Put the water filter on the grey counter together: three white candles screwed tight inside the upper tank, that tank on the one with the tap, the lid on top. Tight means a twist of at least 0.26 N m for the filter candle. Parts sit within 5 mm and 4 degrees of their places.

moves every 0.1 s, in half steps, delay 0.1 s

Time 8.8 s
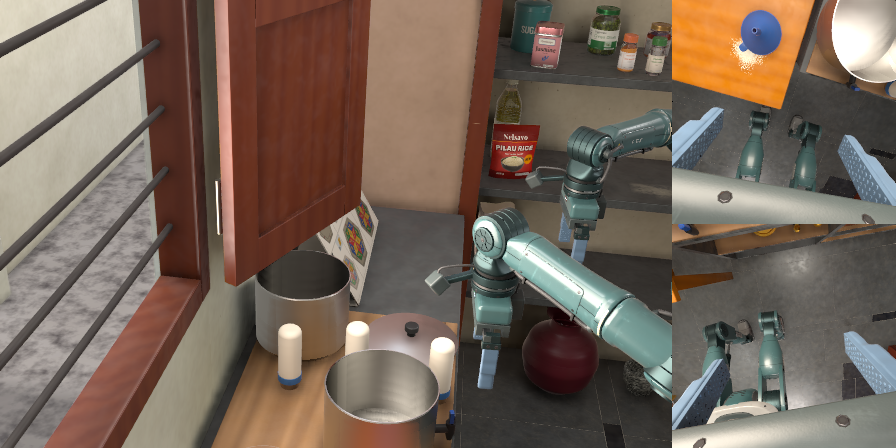C527 R615680583500600499507501600110e675631627 L563680502500600499508501600110e610637445

hold
B501498498
B504494494
B508489488
B512484481
B515478476
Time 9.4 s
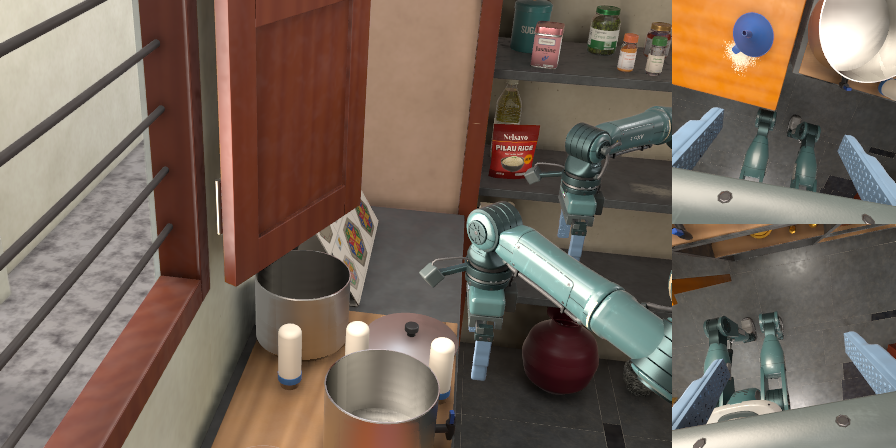C527 R615680590500600500511500599110e676631632 L560680511500600499512501599110e605637452

B518473471
B521470467
B523467463
B524465461
B524464460
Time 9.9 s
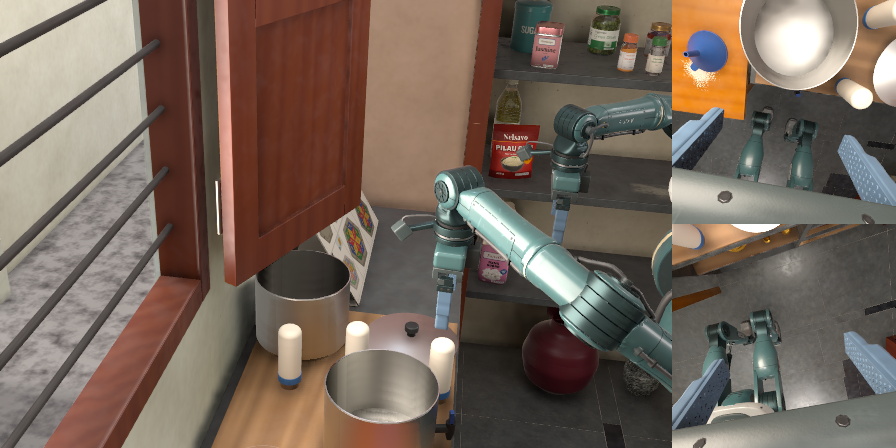C527 R616680617500600499524500597110e683631651 L551680546500600499524501597110e589637482

B524464460
B524464461
B523465462
B521468465
B519472469
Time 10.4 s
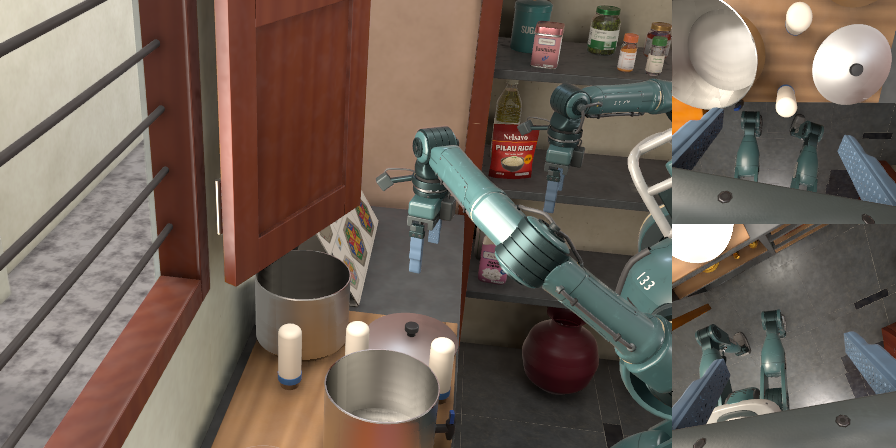C527 R622680648500600499538501593110e693631671 L547680587500600499538501592110e575637518

B517476473
B514480478
B511485483
B507491489
hold
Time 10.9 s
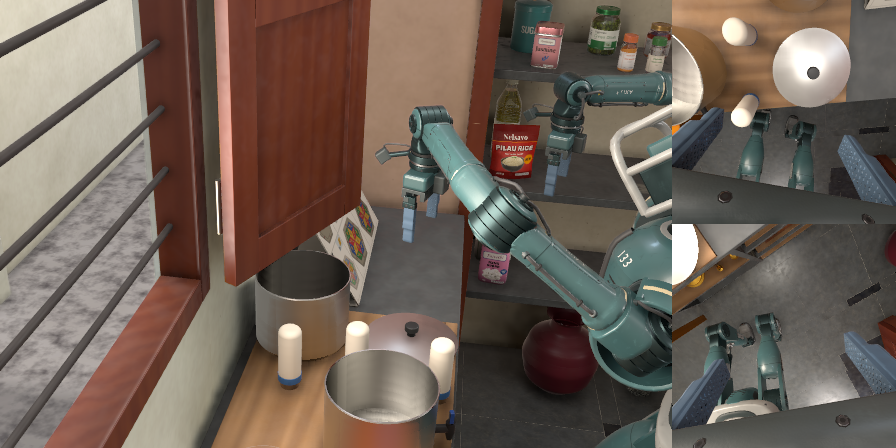C527 R627680664500600499545501589110e699631681 L547680608500600499545501589110e570637537

hold
hold
hold
hold
L489488503501502502460
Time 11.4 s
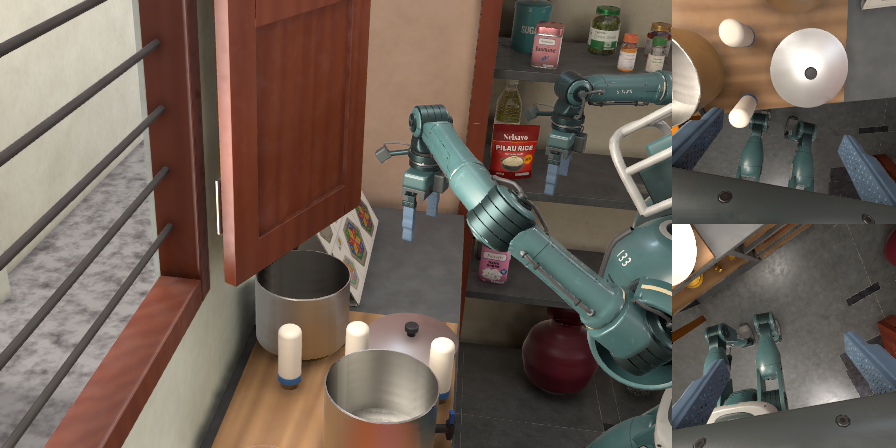C527 R626680663500600499545501589110e699631681 L547680608500600499545501589110e570637537

L475482508504506507460
L454504519511518520460
L435538526520530532460
L430566529530538541460
L435580532537542545460
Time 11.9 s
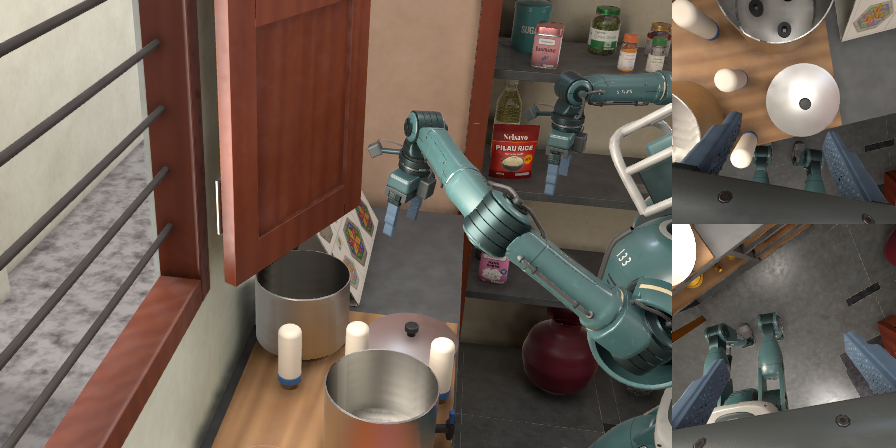C527 R626680663500600499545501589110e699631681 L534686613479596516563500578069e566641532

L445586535542544543461e466548425
L450586538545546539500
L454584539548546536500
L460580539548542530500
L471566531536530520500
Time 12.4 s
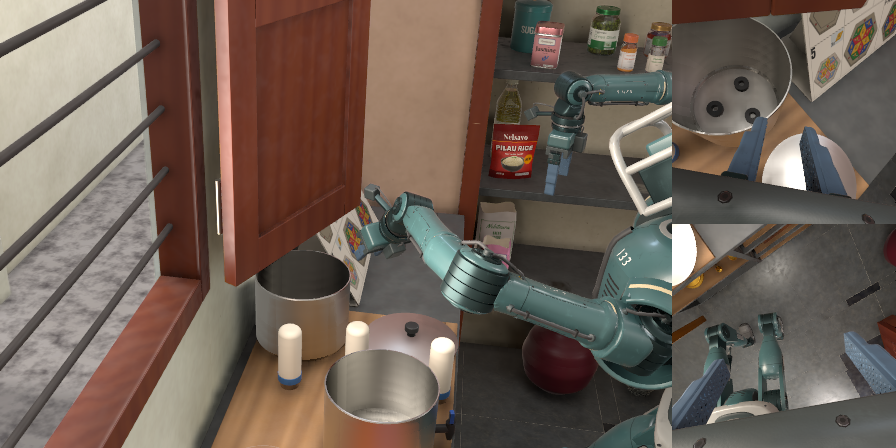C527 R626680663500600499545501589110e699631681 L521708624467569565589500545030e557659516

L481546524520516510500
L491522512509506505500
L497508503
hold
hold
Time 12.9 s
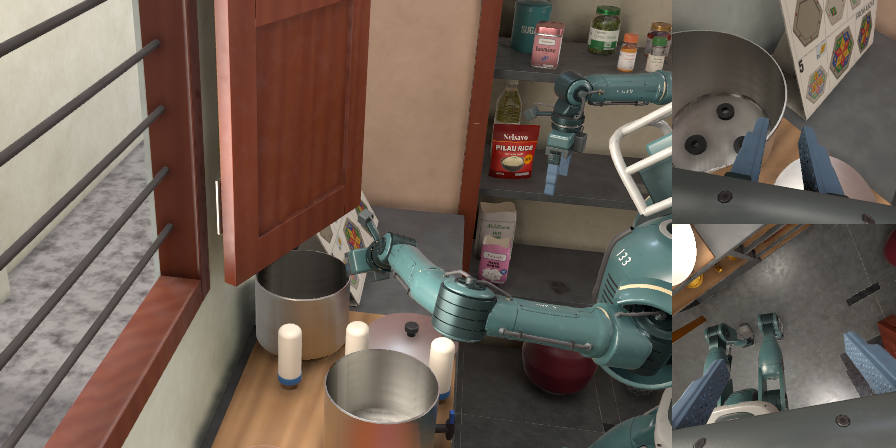C527 R626680663500600499545501589110e699631681 L518715627469560573592501538030e555666515

L494512513501500498496
L488524528
L483534541
L479540548
L482536545501500498500
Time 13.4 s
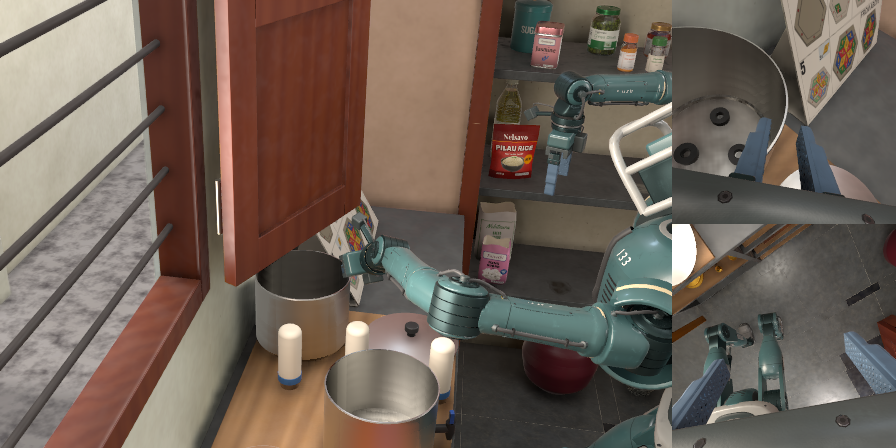C527 R626680663500600499545501589110e699631681 L515722635470560574592500538026e554671525

L486528538
L488520528
L491516518
L495510509
hold
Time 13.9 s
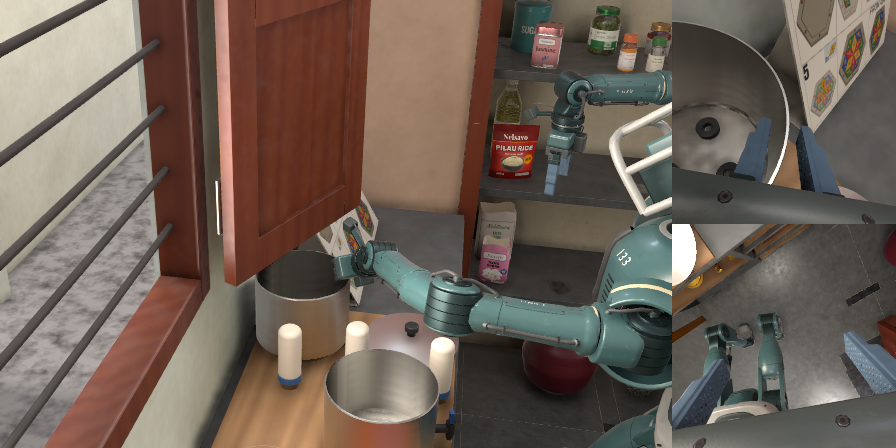C527 R626680663500600499545501589110e699631681 L512727642470560574592499538026e554676533

hold
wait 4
L498500499
hold
hold
hold
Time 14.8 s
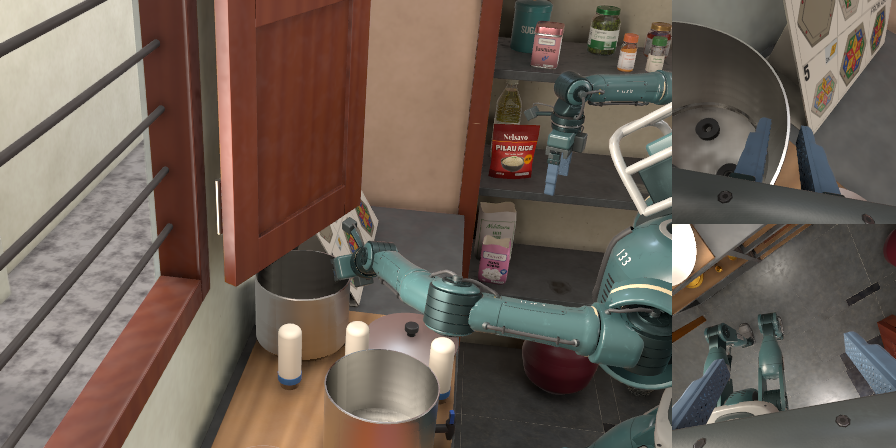C527 R626680663500600499545501589110e699631681 L512727642470560574592499538026e554676533

L500500500500500500474
L502500501
hold
hold
hold
